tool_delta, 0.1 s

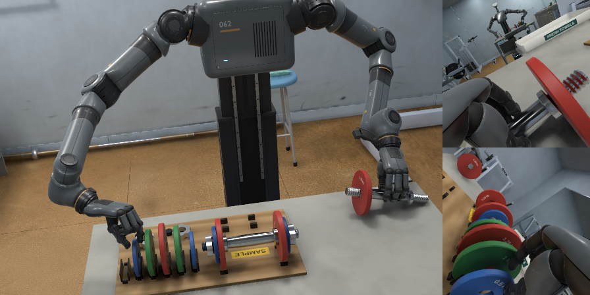R -300 821 1124, 35 86 -38, 89 -44 -16, 8, tips 17 29 123, 25 63 125, 6 44 75, -13 40 67. L 392 887 1345, -17 95 -25, -15 22 96, 24, tips 17 -26 124, 25 -65 125, 6 -66 124, -14 -67 122. Base. Camera 1775, -4 46 89, 100 9 0

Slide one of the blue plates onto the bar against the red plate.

R501497504500500500499t500500500i500501500m500500499r500500499 L502500496500500500485t505470489i499516494m500509497r500502499 B500500500
